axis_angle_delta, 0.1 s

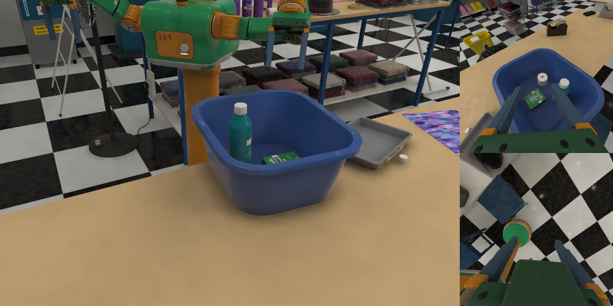R 346 -251 239, 0 0 -100, 0 -100 0, 80. L 434 427 256, 77 10 -63, 12 -99 -1, 63. Camera 1315 581 553, -81 -26 -52, -31 95 1

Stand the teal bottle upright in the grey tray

right position: 0.0 0.0 0.0; rotation: -0.42 0.90 0.10 0.1
left position: 1.2 -2.9 -3.0; rotation: 0.00 0.32 -0.95 4.8; gripper: 8.0
